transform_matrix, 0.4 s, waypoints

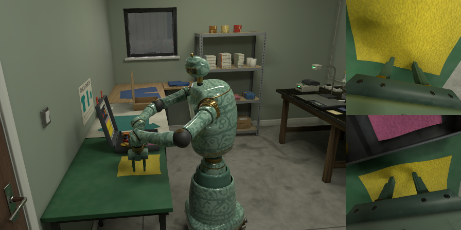R 511 111 25, -1 0 -100, -100 4 1, 47. L 513 306 25, 0 0 -100, -100 4 0, 47. Base. Camera 436 1666 803, -9 -94 -32, -99 10 -3
right matrix: -0.036 -0.999 -0.007 0.511 -0.999 0.036 -0.004 0.111 0.004 0.007 -1.000 0.025; gripper: 0.047
left matrix: -0.041 -0.999 0.000 0.513 -0.999 0.041 -0.003 0.306 0.003 0.000 -1.000 0.025; gripper: 0.047
base: 0.000 0.000 0.000

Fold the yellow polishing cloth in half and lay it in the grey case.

right matrix: -0.036 -0.999 -0.004 0.511 -0.999 0.036 0.002 0.111 -0.002 0.004 -1.000 0.010
left matrix: -0.041 -0.999 0.003 0.513 -0.999 0.041 -0.003 0.306 0.003 -0.003 -1.000 0.010
